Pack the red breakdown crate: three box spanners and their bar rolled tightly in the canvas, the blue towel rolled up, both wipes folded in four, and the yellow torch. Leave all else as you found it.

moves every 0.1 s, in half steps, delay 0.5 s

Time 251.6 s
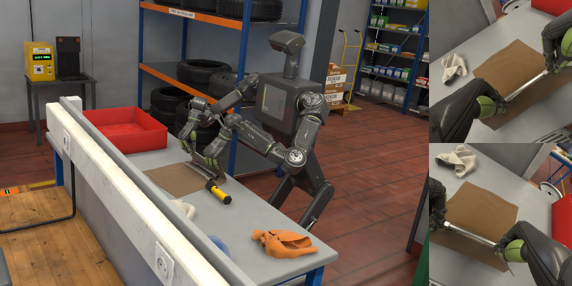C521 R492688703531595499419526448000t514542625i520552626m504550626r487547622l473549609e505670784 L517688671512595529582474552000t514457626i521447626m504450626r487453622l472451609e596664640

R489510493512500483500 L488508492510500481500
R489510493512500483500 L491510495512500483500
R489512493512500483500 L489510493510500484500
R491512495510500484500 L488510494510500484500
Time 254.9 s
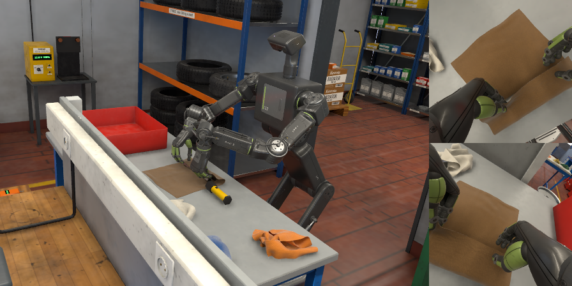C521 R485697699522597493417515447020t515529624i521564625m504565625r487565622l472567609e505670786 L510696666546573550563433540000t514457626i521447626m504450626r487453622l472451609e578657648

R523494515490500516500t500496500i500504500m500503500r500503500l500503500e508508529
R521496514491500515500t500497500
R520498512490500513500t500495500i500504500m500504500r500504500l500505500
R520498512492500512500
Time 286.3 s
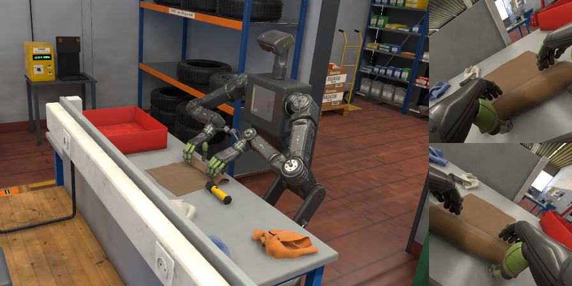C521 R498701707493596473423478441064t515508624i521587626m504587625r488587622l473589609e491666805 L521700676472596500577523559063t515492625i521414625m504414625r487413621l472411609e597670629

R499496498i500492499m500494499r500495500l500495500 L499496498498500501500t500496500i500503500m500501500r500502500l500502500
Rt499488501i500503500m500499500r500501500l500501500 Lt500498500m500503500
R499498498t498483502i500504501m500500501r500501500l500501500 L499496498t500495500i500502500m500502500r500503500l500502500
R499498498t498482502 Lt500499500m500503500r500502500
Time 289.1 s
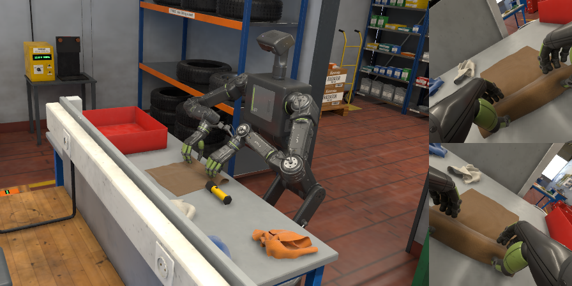C521 R495700705505598482421493439034t515522624i521570625m504573625r487568622l472569609e488663801 L519699675484598510579507561040t515480624i521426626m504426625r487425622l472423609e595667627

R500500500502500496500 L499500498503500497500
R499502498506500492500 L497502497505500493500
R497504497508500491500 L497502497506500492500
R497504497507500489500 L497502500508500491500
R497504497507500489500t500500501i500501500r500501500l500501500 L497502497507500489500
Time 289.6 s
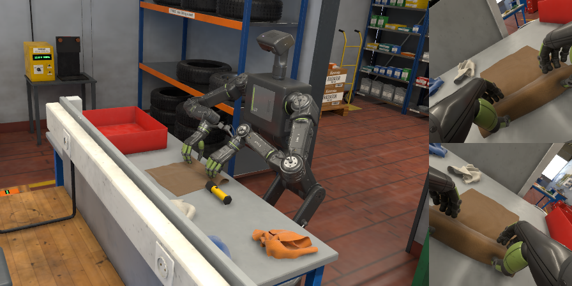C521 R496700705505598482421493439034t515522624i521570625m504573625r487568622l472569609e488663801 L519699675484598510579507561040t515480624i521426626m504426625r487425622l472423609e595667627

R497504497508500491500t500499500i500502500r500504500l500505500 L497502497507500489500t500499500i500501500m500501500r500501500l500501500
R497504497510500490500i500503500m500501500r500506500l500507500e490490485 L497500497508500488500
R497502497510500487500t500501500i500501500m499500500l500505500 L497500497510500487500r500504500l500504500
R497500497510500487500r501503500 L497500497510500487500t500494499i500503500m500501500r500506500l500506500
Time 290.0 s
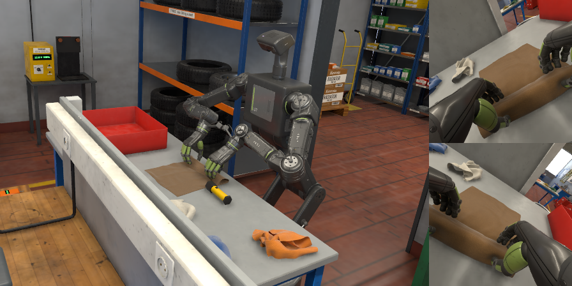C521 R495700705509599486421499439035t515522624i521571625m504573625r487568622l472569609e487662799 L518700674488598513579502561040t515480624i521426626m504426625r487425622l472423609e594666627

R497498497510500487500i500501500r500498500l500498500 L497498497510500487500t500489498i500505499m500502499
R497500497511500486500t501507499i500498500m500499500r500495500l500495500 L497498497511500486500t500488498i500505499m500503499
R496500498511500486500t501512498i500495499m501497499 L496500498511500486500i500504499r500503499
R495500497510500487500t501515497i500493499 L496500498510500487500m500502500l500501500
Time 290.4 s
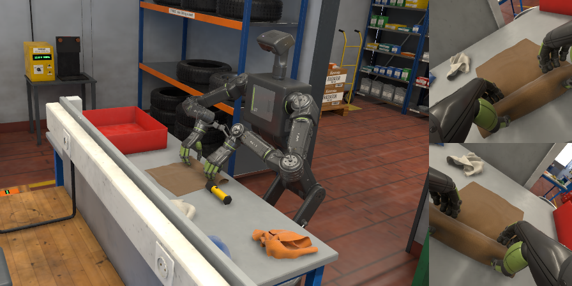C521 R495701704517598492421509439038t515520624i521572625m504573625r487571622l472573609e485661797 L518700674496598519579491561040t515481625i521426626m504426625r487426622l472424609e593665626

R495500497508500488500t501515497m500496499r501497499 L497500497510500490500
R496500498510500490500r501497499 L496500495510500490500m500502500r500502499
R496500498508500491500l500499500 L496500495507500489500l500501500
R496498495506500492500t501507499m500497500 L495498497505500491500t500495499e487490497
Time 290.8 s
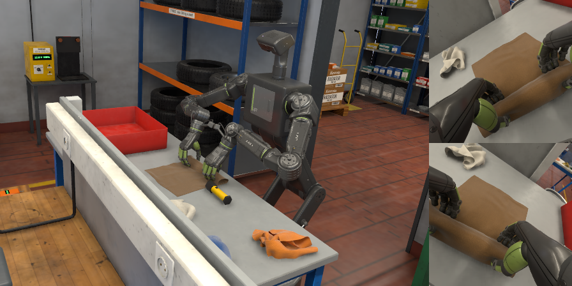C521 R494701704528596499423522440039t514519624i521573625m504573625r487572622l472573609e484659793 L517700673507596527577478560037t515480624i521429625m504427625r487428622l472430609e590664626

R493498495506502492500t501506499r500499500l500499500 L493496495506500492500t500496500i500502500r500501500
R492498494505502493500t501503500i500498500m500499501l501500500 L493496495505500493500t500498500i500501500r501500500l500499500
R492496494503500495500t500498501i500501501m500501501r500502500l500504500 L492496494503500495500t500502500i500498500m500500501r500499500l500496500
R492496494505500496500t500495501i500504501m500502501r500503500l500506500 L492496494505500496500t500504500i500497500m500499500r500498500l500494500
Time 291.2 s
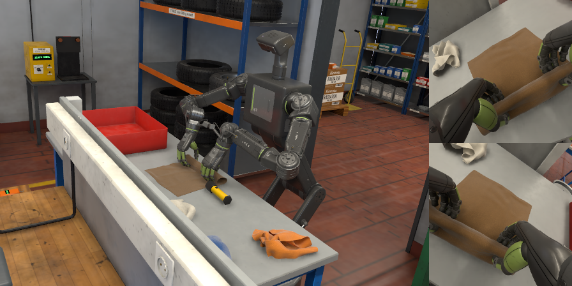C521 R493701703536593506425533442030t515526623i521570625m504572624r488571622l472570609e483658790 L516700672515593534575467557032t515475624i521430625m504428625r487428622l472430609e588663626

R492496494503500497500t500494501i500505500m500503500r500504500 L491496492t500505500i500497500r500498500
R492496494503500497500i500503500m500502500 L492496494502500499500m500499500
R492496494t500497500i500502500m500502500l500502500 L492496494500500497500i500498500m500499500r500498500l501498500
R492494494500500497500 L492496494502500496500
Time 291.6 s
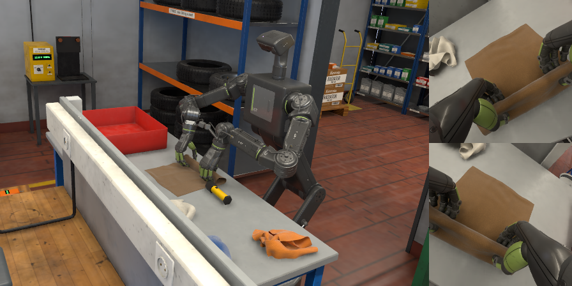C521 R492701702542590510427540444027t515527623i521568625m504570625r488570621l472569609e482658787 L515700671521590538573460556030t515475624i521431625m504428625r487429621l472431609e586661626

R492494494500500497500 L492496494m500499500
R495496497502500499500 L495496497502500499500
hold
hold
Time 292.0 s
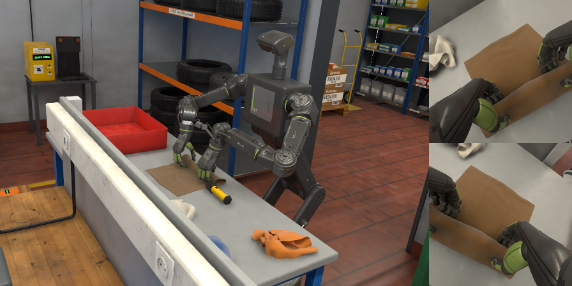C521 R489700700544589513429544445036t515522625i521573625m504573625r488573622l472575609e482657784 L513699670523589540572457555037t515479624i521428625m504427625r488427621l472425609e585661626

hold
hold
R504488502495500504500t500499500i500501500m500501500r500502500l500502500 L503486503497500505500t500501500i500499500m500498500r500499500l500498500
R505476503492500509500t500497500i500503500m500503500r500503500l500503500 L505476503492500509500t500502500i500497500m500497500r500498500l500497500
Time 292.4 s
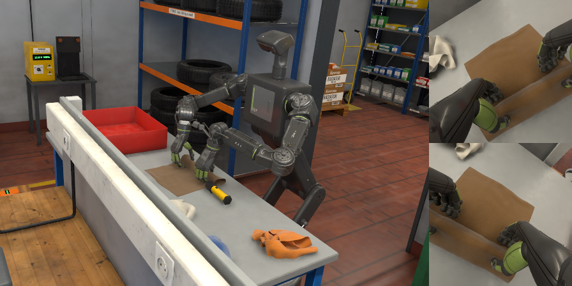C521 R488700699546588513429545446039t515520624i521574625m504574625r488574622l472576609e482656782 L511699668525588541571454554039t515480624i521426625m504427625r487425621l473424609e583660626

R504472505492498512500 L505474503489502512500
R507476505490496516500 L507478505489504514500
R507482505490494519500 L508482506487506516500
R508486506488492520500 L508484506484508515500
R508488509486490521500e500494526 L508488506481508518500
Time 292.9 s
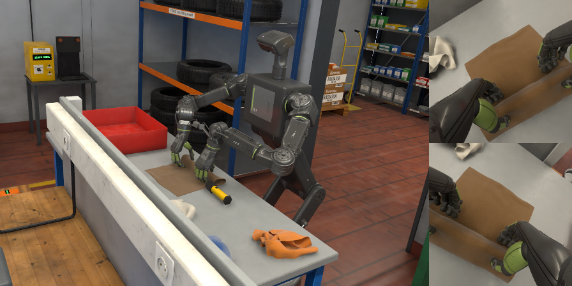C521 R488699699545588512429544445039t515520624i521574625m504574625r488574622l472576609e481656782 L511698668524588540571456554040t515480624i521426625m504426625r487425621l473424609e583660626

R508490509486490524500e500494528 L509490508481510521500
R509490508486490524500 L510492510481512521500
R510494510486488524500 L509492508480512519500
R508492509486488524500 L509492508480510519500
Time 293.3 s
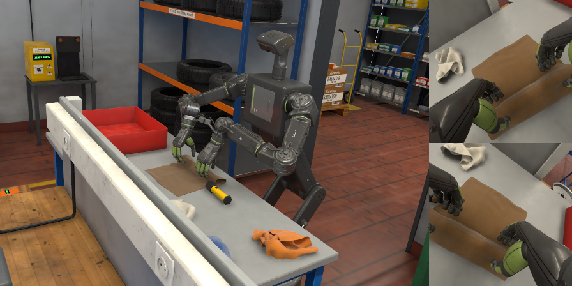C521 R488695699536593507426533441044t515517624i521576626m504577625r488577622l472579609e481655786 L512694669516593533576467556044t515482624i521423625m504424625r487424621l473421609e585659625

R508492509486490524500 L509494508480510519500
R508494509486490524500 L509494508481512521500
R509494508485488525500 L509494508481512521500
R510494510486488524500 L511494507480510519500
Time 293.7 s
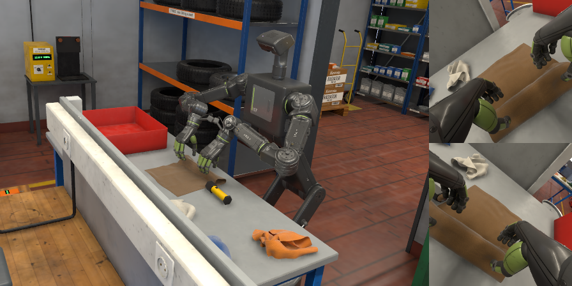C521 R489693701517599499427512432044t515517624i521576626m504577625r488577622l472579609e481654792 L513692670503599516584489553044t515482624i521423625m504423625r487424621l473421609e587658624

R510494510488490523500 L509494505481510518500
R505494506491494515500 L507496505489506512500e507498497
hold
hold
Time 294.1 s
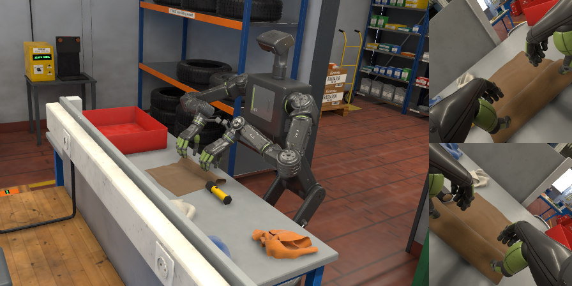C521 R490691702499599489433491426044t515517624i521576626m504577625r488577622l472579609e483656798 L514690671489599501589510545044t515482624i521423625m504423625r487424621l473421609e590660624

hold
R503498500
Lt515495501i500489500m500496501r500499500
Lt541473493i502472497m500479503r499487502l498496500
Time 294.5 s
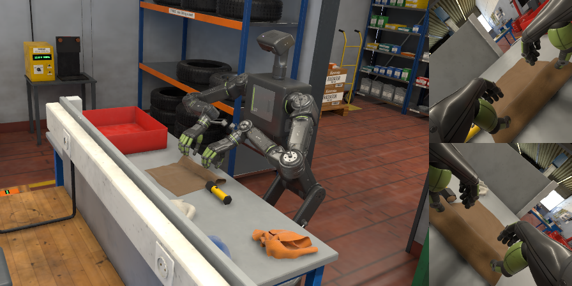C521 R491690704484597480441474423044t515517624i521576626m504577625r488577622l472579609e485657804 L515689672476597490589526537044t515482624i521423625m504423625r487424621l473421609e592660623

Lt553451478i504445482m500455498r498463497l495488498
Lt538435461i505449477m500439485r496444485l490470488
Lt502435454i504463476m501450480r496451480l490464480
Lt488457468i502484485r498471483l493470480
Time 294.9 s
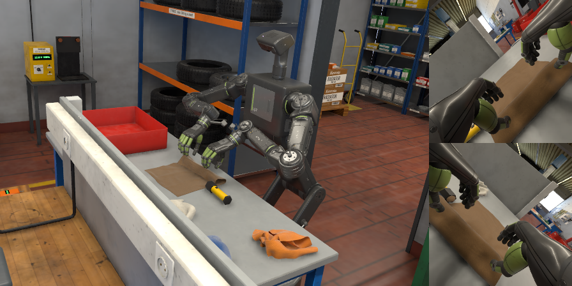C521 R491690704484597479441474423044t515517624i521576626m504577625r488577622l472579609e485657804 L515689672476597490589526537044t515482624i521423625m504423625r487424621l473421609e592660623

Lt485478483i501493493m501489491r499486488
Lt493494495i500497497m500492492r499493492l499493493
Lt496499501m500494493l499498497
Rt516505501i501510500m500504501r500501500
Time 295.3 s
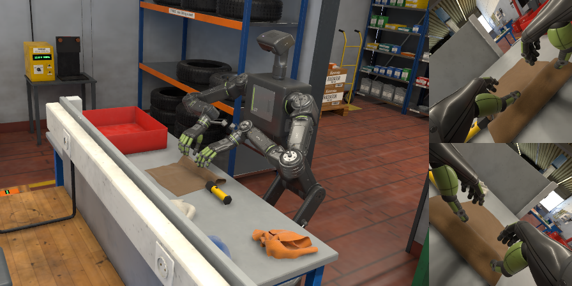C521 R491690704484597479441474423044t515517624i521576626m504577625r488577622l472579609e485657804 L515689672476597490589526537048t570440606i525373612m504381625r485389620l468408607e592660623

Rt541527493i502531496m500520503r499513501l499504499 Lt499500501r500499499
Rt553549477i504555481m500545498r497537497l495515496 Lt500499499
Rt538566460i504551476m500561485r496555485l491530488
Rt503566453i504537476m501550480r496552477l491533483
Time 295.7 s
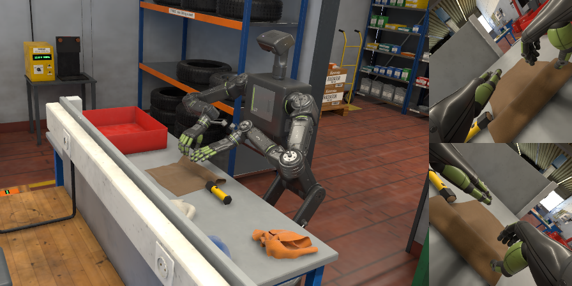C521 R491690704484597479441474423044t515517624i521576626m504577625r488577622l472579609e485657804 L515689672476597490589526537028t557397574i527357597m505351607r483357600l461378587e592660623

Rt487543469i502516486r497532480l493525484
Rt486521484i501507493m500511491r499514488l497512490 Lt501500500
Rt492506496m500509491r499505495l498507493
R504504502498500501500l499505495 L503502503498500501500
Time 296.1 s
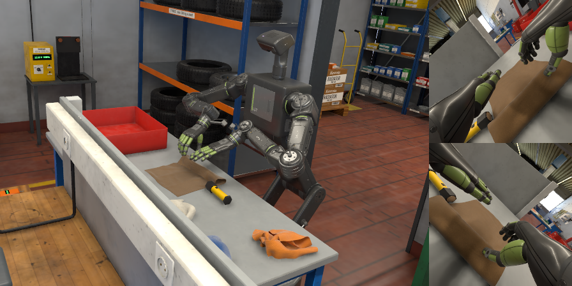C521 R491690704484597479441474423048t553538620i523606622m504597629r487591623l471584608e485657804 L515689672476597490589526537030t556397575i527357597m505347602r482355597l460377585e592660623

R519532508489502509500t497501500m500504495 L514532517494500512500t497499500
R537562517480502516500l500502498 L527562533491498523500t496499500
R544568519478502518500t499500502e549554538 L530566537490498526500t497499500
R539562517479502515500t500500501e546544532 L528562534489498524500t500500501
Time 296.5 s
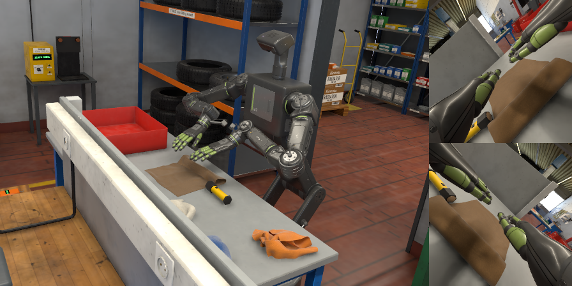C521 R491690704484597479441474423028t559602575i526642598m505647609r483643600l461617591e485657804 L515689672476597490589526537030t556396574i527357597m505347602r482355597l460377585e592660623

R530552514483500514500 L521554526491500520500t502500500
R523546512486500511500 L516546520493500516500
R515536509489500509500 L513534513494500512500e511518514
R511530507494500505500 L510528510498500510500e506512508
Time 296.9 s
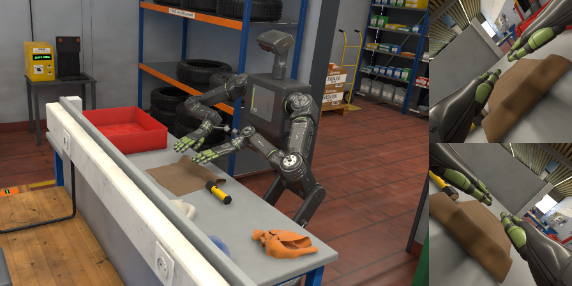C521 R494697705478594473442465426029t555604574i527644597m504653602r482645598l460622586e490664808 L517696675468594486586535537029t555396574i527356597m505347602r482355597l460377585e596666626

R507522505495500504500 L507524505499500506500
R505518503 L505520503500500503500
R503518500 L503516500
R503518500 L503516500
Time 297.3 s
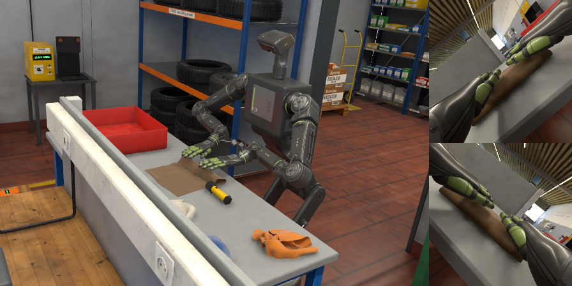C521 R501709708469586461446450432029t555604575i527644597m504653602r482645598l460623585e500672814 L521708680454587480580550534029t556396574i527356597m505347602r482355597l460377585e602676633

Ri501497503 L503514500
Ri501496505r501497503 Li501504504r500502503l500501502
Ri501495506m500499502r501496504 Li501505505
Ri501495506r501496505 Li501506506r500504505l501502503
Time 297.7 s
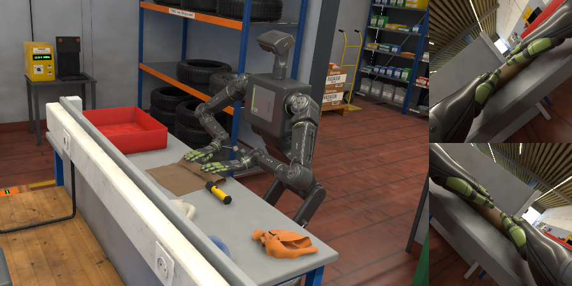C521 R502715709466584457448445434030t555604575i526645596m504653602r482645598l460623585e503674816 L523714682450584478577555533030t556396574i526355596m505347602r482355597l460377585e603678634

Ri501494507m501498503r501496504 Li501506507m499500501
Ri501493507m501497504r501496505 Lr501505506l501502502
Ri501493507m501497504 Li500506508r501505506
Ri501493508m501496504r501496504 Li500507508
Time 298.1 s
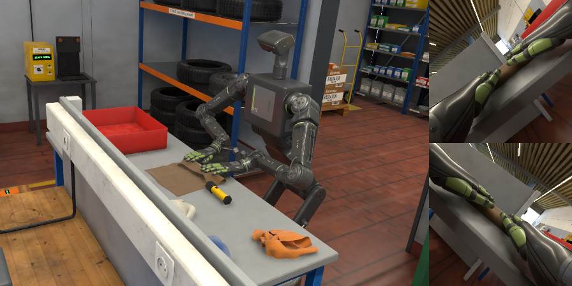C521 R502716709465583456449444435031t555604575i526646593m504654600r482647594l460623585e504675816 L523715682448583478576556533031t556396574i526353593m505346601r482353594l460376584e604679635

Li500507508m500502502r500505506l501501500
R501512502i501493508 Li500507508m500502502r500505506
Li500507508r500506507l501500500
Li501508508m500501501
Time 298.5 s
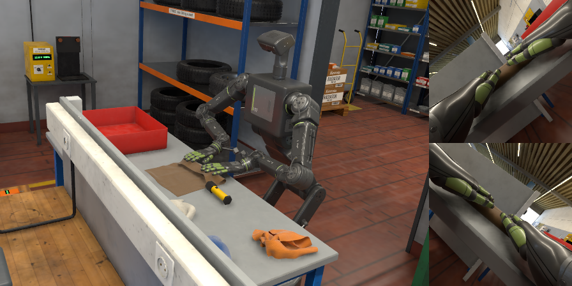C521 R502716709465583456449444435031t555604575i526646594m504655600r482645596l460623585e504675816 L523715682448582478575557533031t556396574i527355594m504345601r482353595l460377585e604679635

R501510502i501492509m500498502 L503510500i501508508r501506507
R500496500506500495500r501498503 L499496498502500490500i501508508r501506507
R495482497509500492500r501498503 L497482497504500489500i501508508m500499499
R491470495512502490500m500501500r501499502 L494470492507500487500
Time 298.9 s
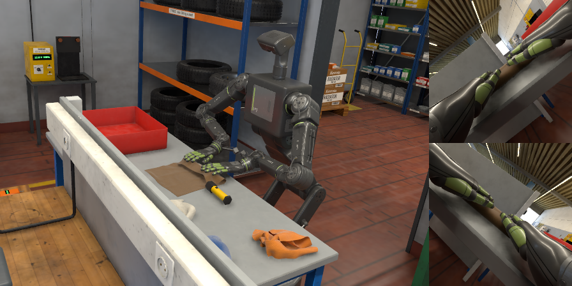C521 R502716709465582456449443436030t555604575i527645595m504653602r482644597l460623585e504675816 L522715682448582478575557533030t556396574i527355595m504347602r482354596l460378585e604679635

R489462493511504488500m500502498r500502499e472480481 L491462489510498487500i500503504r500501501l499499499e485478484
R490456490510506484500i499501498r499502497 L491456486514494486500i500498499r500497496e479478484
R488452492512506480500i499505494 L491454486517492483500i499494495r499496495e480478485
R487452493514508476500i499506494r499501498 L493454485520490481500i499495494e479478486
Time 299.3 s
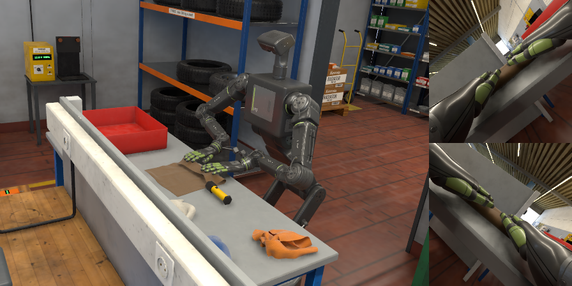C521 R502715709466583456448444435029t555604575i527643597m505652603r483643599l460623585e504675816 L522714682449583478576556533029t556396574i527357597m504348603r483356598l461378586e603678634

R485452491513512471500 L492452484522488480500e476476486
R487454490514512470500i500502498r500501500 L490454482524488478500r500499499e474476487
R484452490514512470500 L490452482526488479500i500501500e473474486
R485452491514512470500 L493452482526488479500i500501500
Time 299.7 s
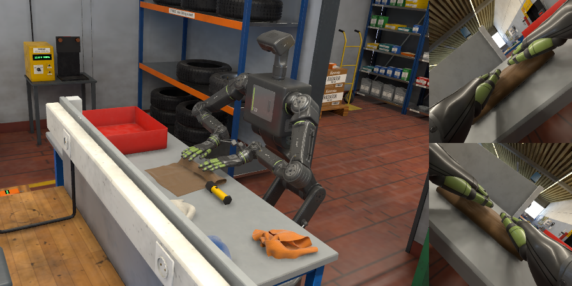C521 R500709708471588462443452433026t555604575i528637604m505653603r483644599l460623585e498671812 L521708680456588482580548538027t556396574i527363603m504347602r483360603l460377585e600675632

R487454493513512471500 L495454484523488481500i501497496
R495472497508506481500r500500499 L497472493514494489500i501495494
R502490499
Rr500500499
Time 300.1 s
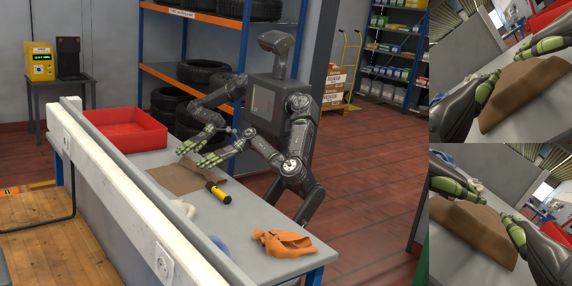C521 R497698706489596474429474435029t555604575i527643597m505653602r482645597l460623585e491666805 L519697676472596496581526552028t556396574i526359601m504346602r482356598l460377585e595670629

L503498500500500500500
Rr500500501
Li500501500
hold
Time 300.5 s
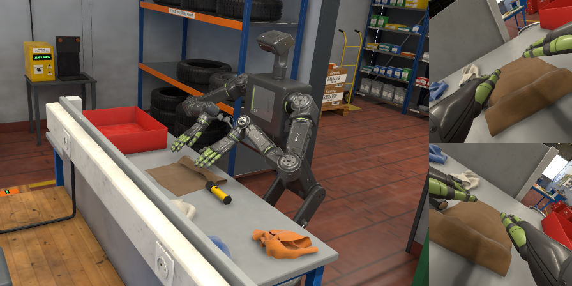C521 R495690704506598483421494439029t555604575i527643597m505653602r482645598l460623585e486661798 L518689674485598510579506561028t556396574i526361602m504346602r482355597l460377585e591665627

R501498502 Lt505504502i499503502m500501501
Lt520524515i498509508m500509508r501503504l501501501
Lt519553534i496519514m500522517r502512511l503504505
Lt494580546i496521514m500535520r504524518l506508510
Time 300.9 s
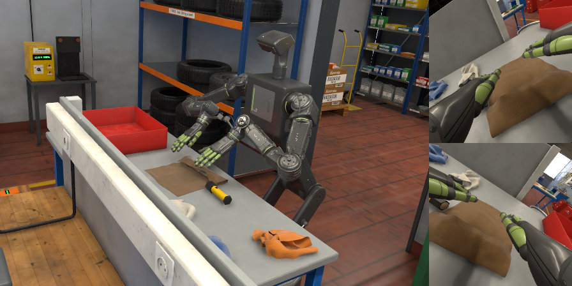C521 R495689704507598483421495439029t555604575i527643597m505653602r482645597l460623585e486661798 L518689674485598511579505561028t556396574i526359601m504346602r482355597l460377585e591665627

Lt449592538i497522512m500532515r504531519l509515514
Lt446568520m500522508r503520511l509516513
Lt457540502m500514502r502515506l506510508
Lt482517497r501508503
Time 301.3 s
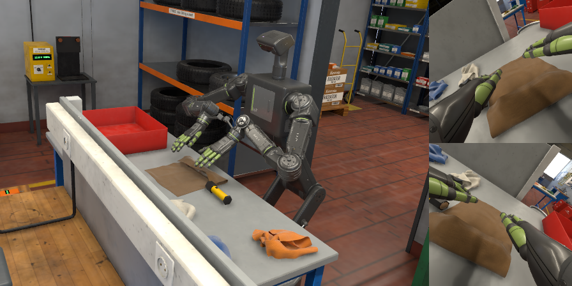C521 R495690704507598483421495439029t555604575i527643597m505653602r482645598l460623585e486661798 L518689674485598511579505561029t562401577i525366607m504349604r482356598l460377585e591665627

Rr500500499 Lt491507498l501501501
Rt506496502i499497503m500499501 Lr500502501
Rt521476515i498490511m500491508r501497503
Rt519446533i496476520m499479516r502488511l502497504
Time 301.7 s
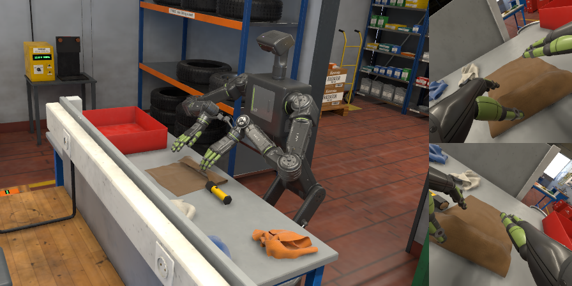C521 R495690704507598483421495439029t555604575i527643597m505653602r482645598l460623585e486661798 L518689674485598511579505561092t535496626i521392623m504386625r487386619l469391599e591665627

Rt493419545i495468523m499468518r504476519l506492509
Rt448408537m499469515r504473518l510484515
Rt446433519m500473509r503480511l510484514
Rt460463503i499492503m500484504r502484507l506489508
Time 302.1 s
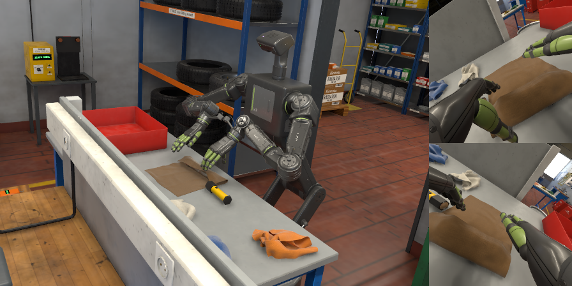C521 R495690704507598483421495439030t556603575i527643597m505653602r482645598l460623585e486661798 L518689674485598511579505561096t516512623i521394624m504394625r488393622l471395602e591665627

Rt486483497l502496503
Rt491496499i500496502m500495500r500491502l501498502 Lt500498501i500502501m500503501r500502500l500502501
R501500502 L501500502t500496501m500502501r500503500
R504504502500500503500i500496501m500498500 L503502503498500501500t500499500i500501500
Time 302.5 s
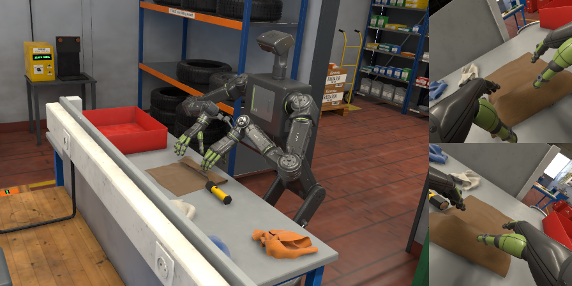C521 R495690704507598483421495439075t560527621i522613621m504622622r486623615l466615594e486661798 L518689674485598511579505561096t515512623i521394624m504394625r488393622l472395602e591665627

R504506502498500504500t498503501i500495501m500499500r500496500l500497502 L505504503497500503500t500497501i500501500m499501500r500504500l500502501
R504504502t500501500i500499500r500498500l500498501 L505506503t500492502i500504501m500503500r500506500l500504502
R505504503498500501500t500505501i500501499m500495500r500495500l500498501 L504506502498500504500t500494501i500502500m500504500r500504500l500501501
R505506503497500503500t500505500r500495500l500496502 L504506502i500499499m500504500r500504500l500502501
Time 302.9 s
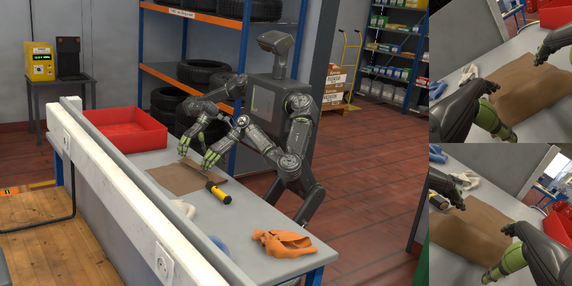C521 R495690704507598483421495439096t520489624i521606624m504606625r488607622l471605602e486661798 L518689674485598511579505561096t515512623i521395624m505394625r488394622l472396602e591665627

R504506502m500495500r500495500l500497502 L504504502497500503500t499499499m500504499r500504500l501504502
R503506503500500503500i500501498m500495500r500495500l500496502 L504506502t499497499i500498498m500504499r500504500l501503502
R503508503500502503500i500497498m500495500r500496500 L503508503498500501500t500496500i500503498m500505500r500504500l501505502
R503510503t500501499i500504499m500495500r500495500l500497501 L503510503t500495500m500506500r500504500l500502501
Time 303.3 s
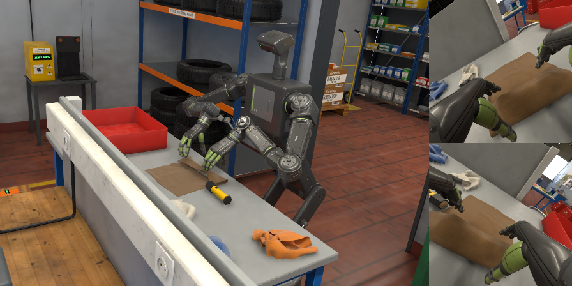C521 R495691704505598482421493439093t515492624i521596627m504604625r487602621l472601604e486662799 L518690674484598509579507561094t516508624i521401626m504397626r488399622l472399604e591666627

R503512500498500501500t500504500i500509499m500495500 L501512502i500491497m500506500l500503501
R503514500t500505500m500495500r500496500l500497501 L503516500t500495500i500493499m500502500
R503516500t500505500 L503518500t500499500i500497500m500501500
R501518502t500504500m500496500r500496500l500497501 L503518500500500503500t500496500i500508500m500504500r500504500l500503501
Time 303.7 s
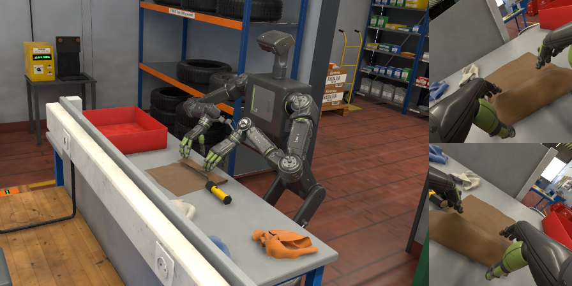C521 R496692705503598481421491439084t515498625i521596627m504598625r487597621l472596607e487663800 L519691674482598508579510560084t515503624i521405627m504402625r488404622l472402606e593667627

R501520502498500501500t500504500 L503518500t500498500i500501500m500501500r500502500l500501501
R503518503497500503500t500504500i500499500m500499500r500501500l500502500 L504518502497500503500t500492500i500502500m500503500r500502500l500502501
R503514503498500504500t500501500i500501500m500499500r500499500l500501500 L503514503497500503500t500497500i500504500m500504500r500503500l500503501
R503510500498500504500t500504500i500491500m500496500r500496500l500496501 L501510502498500504500t500496500i500511500m500505500r500505500l500505501e503500500
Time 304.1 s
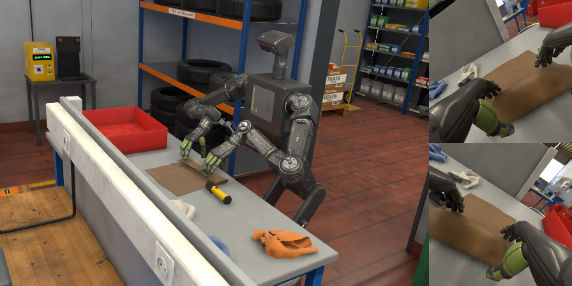C521 R496695705502598480421489439081t515500625i521602625m504591625r488592621l472593608e488665801 L519695675482598508579510560079t515498624i521400625m504408625r488408622l473407608e594668628

R502508499497500503500t500504500 L500508500498500504500t500499500i500510500m500505500e503498497
R500506500i500492499m500495500r500495500l500494501 L502504499t500495500i500499500m500501500
R500502500498500501500t500504500i500493499l500497500 L500502500498500501500t499500500i500499500m500501500l500501500
Rt500504500i500490500m500495500r500496500l500497500 Lt500499500i500501500r500505500l500504500
